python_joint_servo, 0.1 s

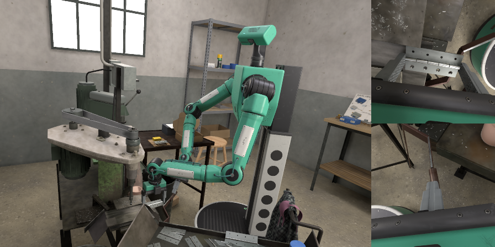R joints 53 5 -126 72 -14 -15 -97, 432 135 66, 21 67 -71, 96 -29 1, 0. L joints 9 15 -10 81 17 -88 133, 517 312 98, -1 -1 -100, -81 -58 1, 100. Torso joints 652. Base. Camera 326 1343 836, 6 -96 -27, -99 -9 9
right.servo_j([0.928, 0.094, -2.196, 1.261, -0.243, -0.259, -1.692])
right.gripper.move(0.000)
left.servo_j([0.160, 0.270, -0.177, 1.410, 0.299, -1.535, 2.321])
left.gripper.move(0.100)
torso.move(0.652)
base.move(0.000, 0.000, 0.000)

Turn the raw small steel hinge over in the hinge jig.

right.servo_j([0.927, 0.094, -2.196, 1.260, -0.243, -0.257, -1.691])
left.servo_j([0.186, 0.273, -0.173, 1.375, 0.311, -1.520, 2.299])
left.gripper.move(0.094)
